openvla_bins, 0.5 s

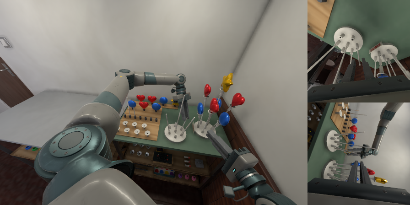R 263 148 475, -21 -51 84, -2 -85 -52, 9. L 217 104 694, 20 97 9, 80 -22 55, 26. Base. Head 46 38. Camera 650, 0 -79 -62

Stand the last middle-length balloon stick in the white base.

128 128 128 128 128 128 19 69 87 130 147 125 135 51 128 128 128 128 128
